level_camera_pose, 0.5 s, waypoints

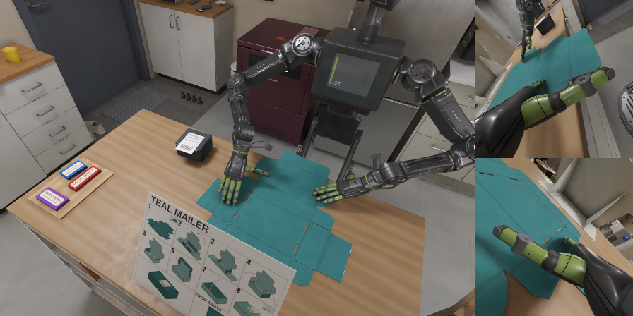R 27 865 685, -1 100 -4, -28 -4 -96, 96, tips 123 19 41, 27 144 97, 4 153 102, -18 145 98, -39 125 83. L 426 869 636, -5 100 1, 99 5 -11, 96, tips 123 -19 41, 27 -144 97, 6 -156 99, -18 -145 98, -39 -125 83. Base. Camera 1702, 2 71 70, 100 -3 0
R507716421499600496472496404096t500500500i500500500m500500500r500500500l500500500 L607717409495600501599505489096t500500500i500500500m500500500r500500500l500500500 B500500500

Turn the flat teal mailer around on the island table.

R515718435500600500501500400096i500500499m504489511r501500499l500500501 L624719400501600502600499504096i500498497m490516515r500495494
